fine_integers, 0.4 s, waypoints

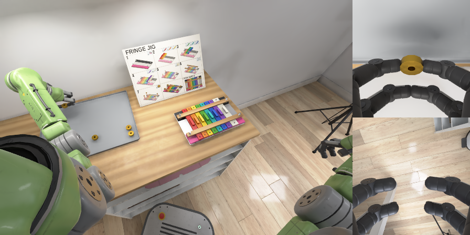R 422 -484 118, -1 0 -100, 91 42 -1, 34, tips 18 -25 130, 18 24 130, -18 24 130, -18 -25 131. L 471 692 78, 36 24 -90, -54 84 1, 21, tips 18 18 131, 18 -18 131, -18 -6 129, -18 6 128. Base. Camera 104 18 653, 58 14 -81, 24 -97 0
42227,-48448,11807,-16840,-26491,84,3379,1842,-2532,13036,1842,2447,13047,-1842,2447,13046,-1842,-2506,13078,47117,69223,7805,-7660,26026,1813,2054,1848,1823,13099,1842,-1831,13120,-1842,-574,12857,-1842,633,12835,0,0,0

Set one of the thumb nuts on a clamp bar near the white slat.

42241,-48454,11795,-16831,-26480,56,3371,1842,-2469,12994,1842,2475,13058,-1842,2475,13058,-1842,-2535,13089,50289,53803,7975,-4889,26663,1098,608,1847,964,12739,1842,-544,12552,-1842,72,12505,-1842,-14,12485,-1,-3,3
